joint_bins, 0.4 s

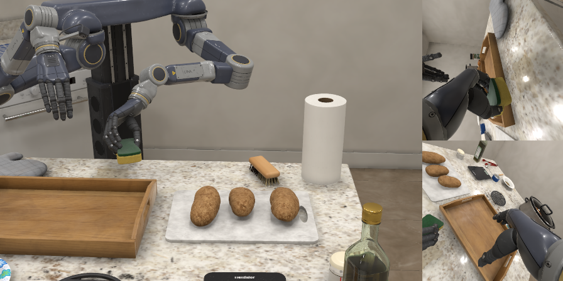R joints 90 82 -44 108 75 -103 25, 379 -447 252, 1 1 -100, 95 -32 0, 96, tips 15 -12 123, 21 106 124, 4 106 125, -13 107 122, -28 104 102. L joints -12 74 -83 85 48 -45 -21, 393 -286 95, 60 -29 -75, 38 92 -5, 42, tips 15 -14 124, 21 -72 126, 4 -70 126, -12 -62 122, -28 -65 109. Torso joints 593. Camera 1719 -1094 761, -70 60 -39, 65 76 -1

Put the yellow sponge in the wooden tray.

128 128 128 128 128 128 128 255 128 128 128 128 128 128 128 128 128 128 128 128 128 128 128 125 129 129 120 131 130 126 71 128 128 128 128 128 128 128 128 128 128 128 128 128 128 128 128
